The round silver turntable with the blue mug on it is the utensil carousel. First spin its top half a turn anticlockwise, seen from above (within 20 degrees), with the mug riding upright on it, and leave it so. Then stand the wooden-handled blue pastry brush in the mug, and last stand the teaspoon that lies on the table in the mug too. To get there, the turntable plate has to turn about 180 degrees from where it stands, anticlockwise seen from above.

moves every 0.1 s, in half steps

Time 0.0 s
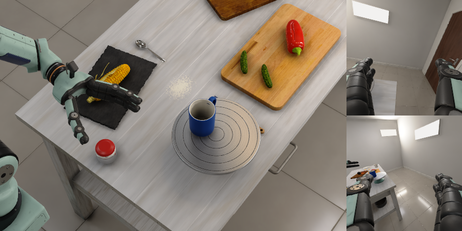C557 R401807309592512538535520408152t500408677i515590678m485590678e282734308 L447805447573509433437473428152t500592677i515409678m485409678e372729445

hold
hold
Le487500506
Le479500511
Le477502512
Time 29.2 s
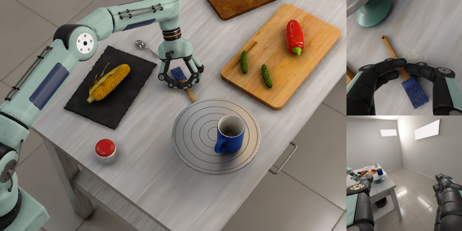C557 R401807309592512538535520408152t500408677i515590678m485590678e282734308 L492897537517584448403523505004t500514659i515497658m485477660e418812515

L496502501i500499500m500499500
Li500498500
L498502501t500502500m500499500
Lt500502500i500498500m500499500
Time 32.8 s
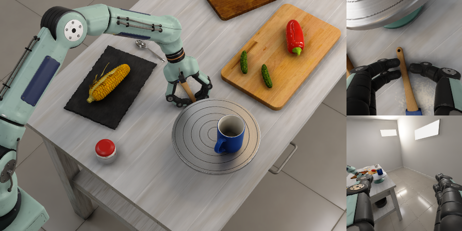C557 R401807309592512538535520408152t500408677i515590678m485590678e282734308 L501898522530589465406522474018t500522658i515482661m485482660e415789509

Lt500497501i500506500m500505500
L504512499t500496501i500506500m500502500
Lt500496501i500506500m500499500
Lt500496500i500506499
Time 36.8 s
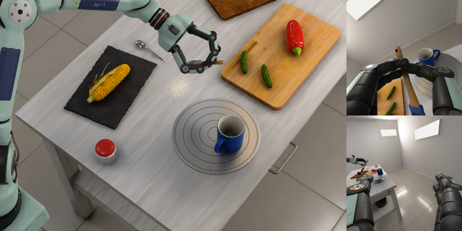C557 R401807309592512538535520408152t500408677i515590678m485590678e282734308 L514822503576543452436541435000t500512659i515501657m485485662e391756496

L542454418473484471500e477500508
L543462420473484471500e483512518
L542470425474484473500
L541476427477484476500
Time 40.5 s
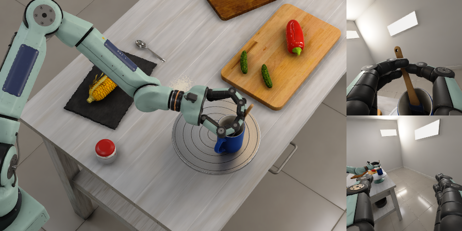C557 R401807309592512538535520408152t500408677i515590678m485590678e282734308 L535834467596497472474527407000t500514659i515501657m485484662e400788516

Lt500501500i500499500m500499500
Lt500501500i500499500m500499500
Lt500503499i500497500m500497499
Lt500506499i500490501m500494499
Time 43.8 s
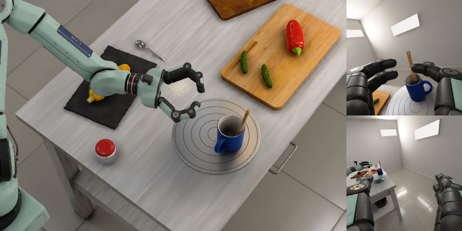C557 R401807309592512538535520408152t500408677i515590678m485590678e282734308 L505825477597499477478523405030t500527659i515475660m485475660e370773514

L486522528489476510500t500500499i500501499m500501499
L484526533485472513500t500497498i500503499m500503499
L482530540484470514500t500499500i500501500m500501500e505468477
L479532543484468516500t500499500m500502500e508466474
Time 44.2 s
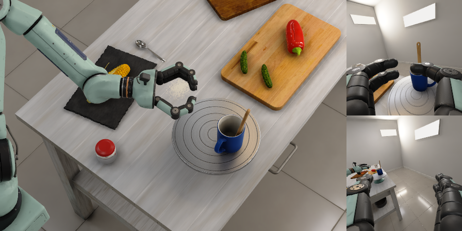C557 R401807309592512537535520408152t500408677i515590678m485590678e282734308 L502831485600506496495511401026t500525658i515477660m485477660e370768511

L479532543484468516500t500497499i500504499m500504499e511470475
L479532545484468514500t500500501i500500501m500499500e511472475
L480530547484466514500t500500501e515472474
L479530549484466516500i500498501e516470472
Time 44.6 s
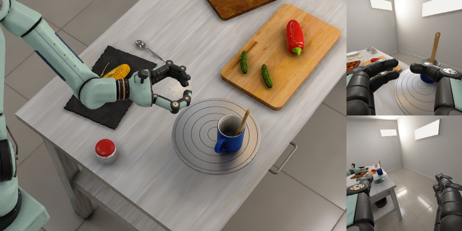C557 R401807309592512538535520408152t500408677i515590678m485590678e282734308 L497838495597517517518500402025t500525659i515477660m485477659e372763506

L479530549484468516500m500499501e518468471
L479532549482468516500
L479530551482468516500
L477530552484468514500
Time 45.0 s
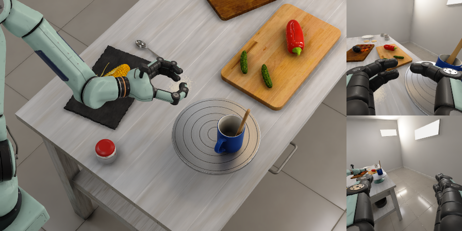C557 R401807309592512537535520408152t500408677i515590678m485590678e282734308 L492845506588531535540491409026t500525659i515477660m485476660e375757500

L477530552484468514500
L478530554484468516500
L479530556482466516500
L478530554482466516500
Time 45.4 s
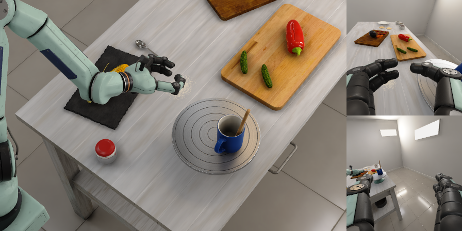C557 R401807309592512537535520408152t500408677i515590678m485590678e282734308 L487852518575545550561485422026t500525659i515477660m485476660e380752495

L479528556484468516500
L477528556484468516500
L477528558484468516500
L479528556482468516500
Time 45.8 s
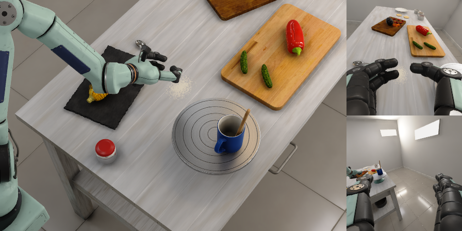C557 R401807309592512537535520408152t500408677i515590678m485590678e282734308 L481858530557558558578484440026t500525659i515477660m485476660e386749489

L479528556482468516500
L477526558484468516500
L477526558484468516500
L479526556482468516500
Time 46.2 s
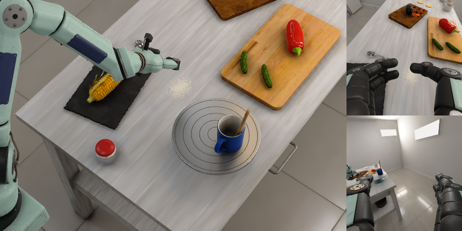C557 R401807309592512538535520408152t500408677i515590678m485590678e282734308 L476864542536570561591487461026t500525659i515477660m485476660e391749488

L479526556482468516500
L479526556482468516500
L479526556482468516500
L480526553484468514500
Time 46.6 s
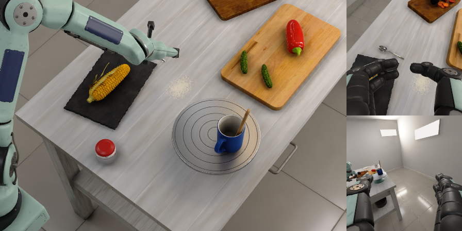C557 R401807309592512538535520408152t500408677i515590678m485590678e282734308 L471870554514581557598494484026t500525659i515477660m485476660e395756494

L480526553484468514500
L480526553484468516500
L480524553482468516500
L482522553484468514500e520572548
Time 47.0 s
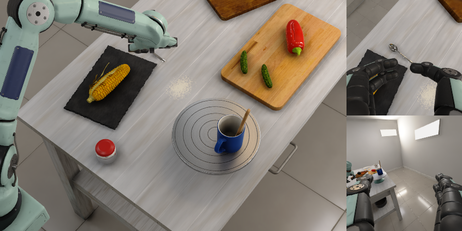C557 R401807309592512538535520408152t500408677i515590678m485590678e282734308 L466875565493588547600504507026t500525659i515477660m485476660e398768504

L481522551484468514500e520580548
L482522548484468514500e524588547
L484520547484470516500e527596544
L487518544486472515500e532598533
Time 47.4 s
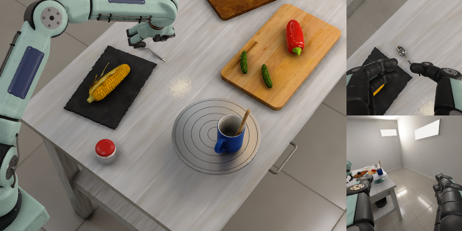C557 R401807309592512538535520408152t500408677i515590678m485590678e282734308 L462880574475591532595516527026t500525659i515477660m485476660e403786514

L485516539487474513500e537590521
L489512529491480509500e535570509
L492508520494486508500e528554503
L497504509
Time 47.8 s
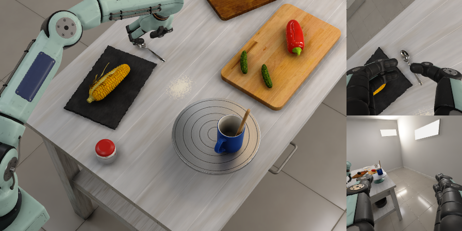C557 R401807309592512538535520408152t500408677i515590678m485590678e282734308 L460882579466591522589524538026t500525659i515477660m485476660e410801517

L499502503501498502500
hold
hold
hold
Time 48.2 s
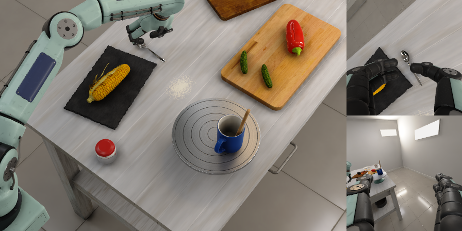C557 R401807309592512538535520408152t500408677i515590678m485590678e282734308 L460882579465591522589525538026t500525659i515477660m485476660e410803517

L503510501503500501500
L504524501504498505500
L509544497508498510500e527548499
L513560496508498512500
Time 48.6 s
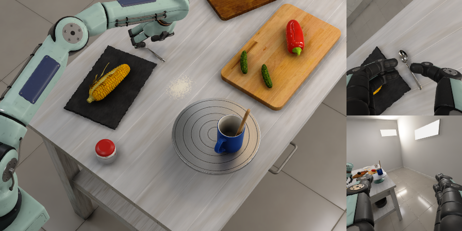C557 R401807309592512538535520408152t500408677i515590678m485590678e282734308 L461887579462589524588527540026t500525659i515477660m485476660e413807517

L509558497508500510500
L506546498
L502532499503500501500
L500522500
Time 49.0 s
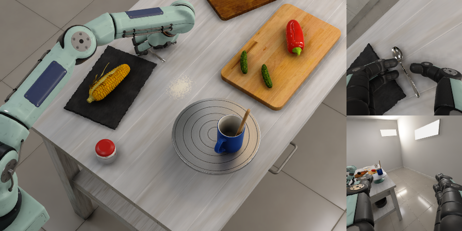C557 R401807309592512538535520408152t500408677i515590678m485590678e282734308 L462897579457586527586530541025t500524658i515477660m485476660e418816516

L500512500t500501500
hold
Lt500497501i500504500m500504500
L497510499t500496502i500505500m500505500
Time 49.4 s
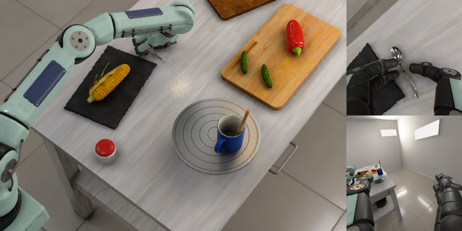C557 R401807309592512538535520408152t500408677i515590678m485590678e282734308 L462897579459587528586528542023t500523657i515477660m485477660e417816516

Lt500496501i500505500m500505500
Li500505500m500505500
Lt500497500i500505500m500505500
Lt500497500i500505500m500505500
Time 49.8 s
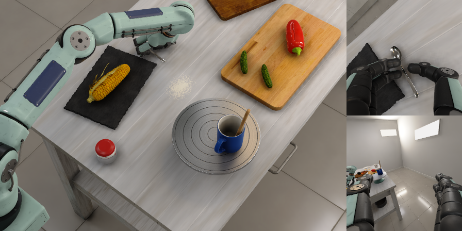C557 R401807309592512538535520408152t500408677i515590678m485590678e282734308 L463897579459587528587528542012t500519658i515484660m485484660e417816516

Lt500496501i500505500m500505500
Lt500496501i500505500m500505500
Lt500496500i500505500m500505500
Lt500496500i500506500m500505500
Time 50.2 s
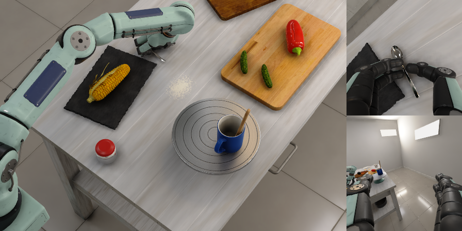C557 R401807309592512538535520408152t500408677i515590678m485590678e282734308 L462898579458587527586528542002t500514659i515490660m485490660e417816516

Lt500495500m500504500
hold
Lt500501500m500501500
Lt500500499i500501499m500502499
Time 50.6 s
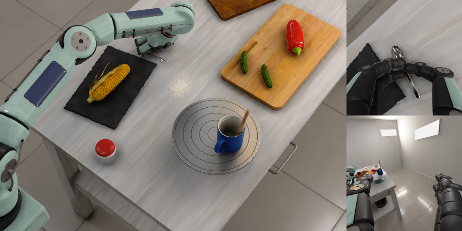C557 R401807309592512538535520408152t500408677i515590678m485590678e282734308 L462898579458587527586529541000t500512659i515494660m485491660e417816516

Lt500499498i500502499
Li500501499
L502506499t500498499i500501499m500503499
L510504499
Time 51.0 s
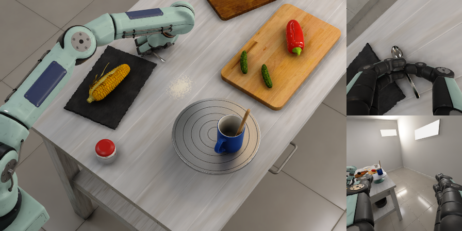C557 R401807309592512538535520408152t500408677i515590678m485590678e282734308 L462898579458586527586529541000t500511657i515495659m485491659e417816516

L521504495
L533502491
L539502485
L540500482
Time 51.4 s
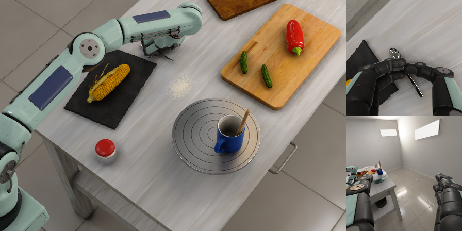C557 R401807309592512537535520408152t500408677i515590678m485590678e282734308 L468898578458587527586530541000t500511657i515495659m485492659e424820513

L542500480499504498500
L539502478496506495500
L537502477493510492500t500499500
L536500475490514489500
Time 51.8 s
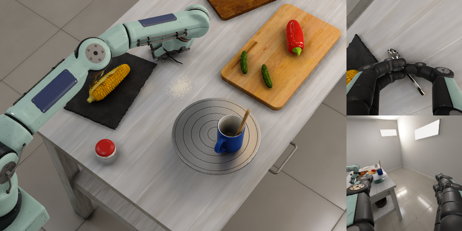C557 R401807309592512538535520408152t500408677i515590678m485590678e282734308 L477898573462589526589527536000t500510657i515495659m485492659e428822509

L533500472489518485500i500501500
L530502469486518484500
L525502468487516485500t500500501
L525502466490512489500i500500501
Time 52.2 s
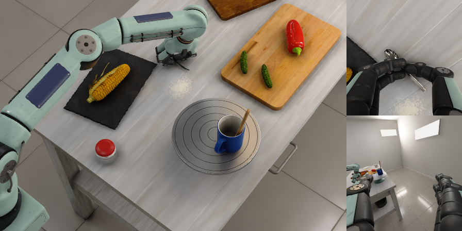C557 R401807309592512538535520408152t500408677i515590678m485590678e282734308 L483898566475594522595520522000t500511658i515496659m485492659e423818513

L520502470493508492500m500501500
L511502477e492486501
L508502485497502499500
Lm500500499
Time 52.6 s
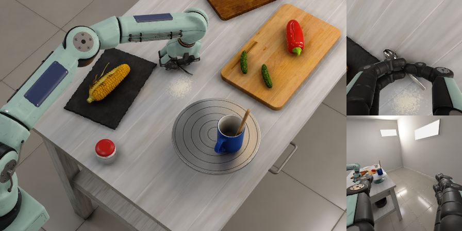C557 R401807309592512538535520408152t500408677i515590678m485590678e282734308 L486898562478595520596518519000t500511658i515495660m485492660e421815514

Lt500501500i500499500
Lm500499500
Lt500502500i500498500m500499500
Lt500502500i500497500m500498500
Lt500506500i500493500m500494500
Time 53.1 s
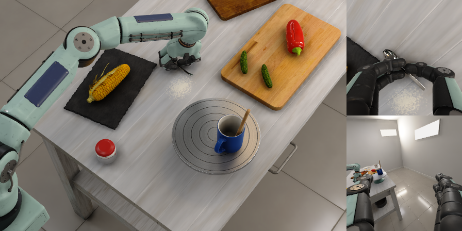C557 R401807309592512538535520408152t500408677i515590678m485590678e282734308 L486898562478595520596518519000t500512658i515494659m485491659e421815513

Lt500509500i500485500m500489500
Lt500511501i500483501m500485501
Lt500509501i500481501m500490501
Lt500508503i500492501
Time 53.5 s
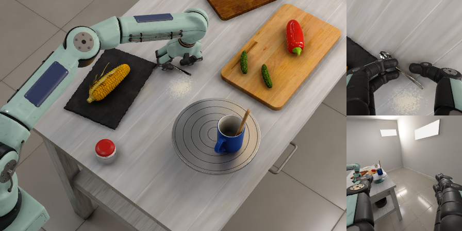C557 R401807309592512538535520408152t500408677i515590678m485590678e282734308 L486898562478595520596518519025t500523658i515475660m485477660e421815513

Lt500507502i500498501m500499500
Li500503501
Lt500505501i500502500
hold
L500502500t500503501
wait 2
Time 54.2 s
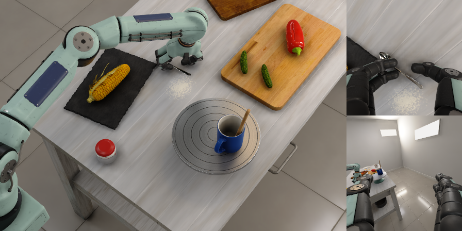C557 R401807309592512538535520408152t500408677i515590678m485590678e282734308 L486898562478595520596518519029t500527658i515476660m485476660e421815514

L500492500
L500482500500498500500t500502501
L502470499499492498500t500499500
L503466497499484496500t500497500
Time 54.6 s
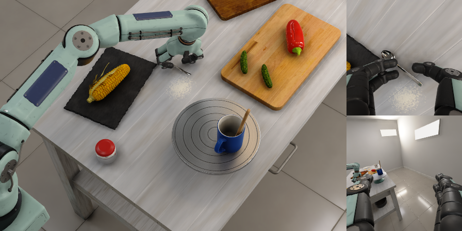C557 R401807309592512538535520408152t500408677i515590678m485590678e282734308 L486896562478596520596518520030t500529659i515476660m485476660e421813513

L506476494498474494500t500496500
L509488491497468492500
L509494491497464492500
L509494491497464492500
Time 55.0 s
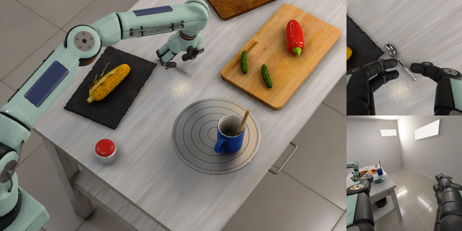C557 R401807309592512538535520408152t500408677i515590678m485590678e282734308 L488891560480597514590513541026t500525659i515476660m485476660e423812512

L508494491497464492500
L509494491497464492500e503508497
L509494491497464492500e502510499
L508494491497464492500
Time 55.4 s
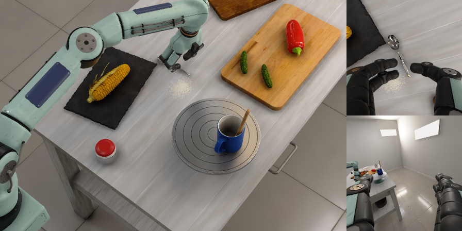C557 R401807309592512538535520408152t500408677i515590678m485590678e282734308 L490890558483598507577509563026t500525659i515476660m485476660e424814511

L508494491497464492500
L508494491497464492500e493506504
L508494491497466492500
L506496492497470492500
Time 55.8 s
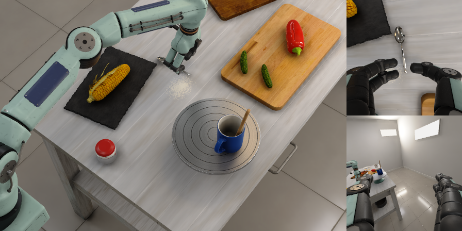C557 R401807309592512538535520408152t500408677i515590678m485590678e282734308 L492889556487599501558507581026t500525659i515476660m485476660e423814512

L506496494500478494500
L503496495499486496500
hold
L500500500500498500500
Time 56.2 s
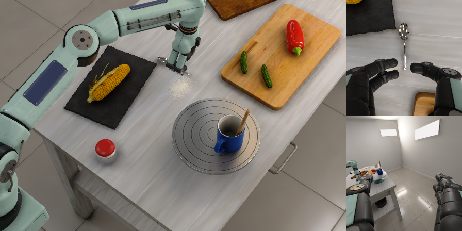C557 R401807309592512538535520408152t500408677i515590678m485590678e282734308 L492888555490599499549505587026t500525659i515476660m485476660e422813513

hold
hold
L499510498500502500500
L497520499500506500500
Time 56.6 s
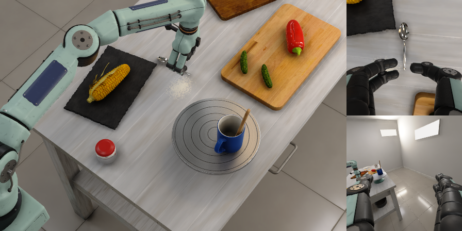C557 R401807309592512538535520408152t500408677i515590678m485590678e282734308 L492889555490599500549505587026t500525659i515476660m485476660e422813513

L496532499500508500500
L496536499500508500500
L497536499
L498530501
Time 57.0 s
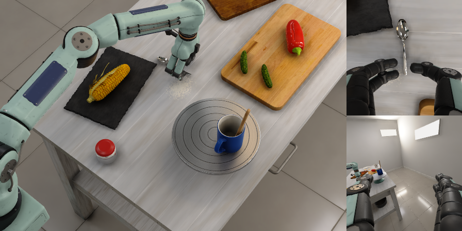C557 R401807309592512538535520408152t500408677i515590678m485590678e282734308 L492896555490599500553506584026t500525659i515476660m485476660e421817514

L500522500
L500516500
L500510500
hold
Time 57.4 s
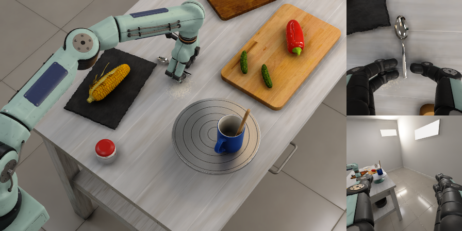C557 R401807309592512538535520408152t500408677i515590678m485590678e282734308 L492899555490599500553505585026t500524658i515476660m485476660e421819514

Lt500501500
Lt500500501i500502500m500502500
Lt500497500i500505500m500505500
Lt500496500
Li500505500m500505500
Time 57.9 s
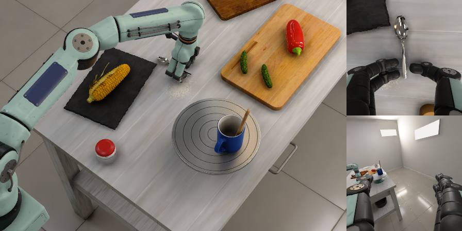C557 R401807309592512538535520408152t500408677i515590678m485590678e282734308 L492900555490599500553505585020t500522658i515480660m485480659e421819514

Lt500497501i500505500m500504501
Li500505500m500504501
Lt500497501i500505500m500504501
Lt500496500i500505500m500505500
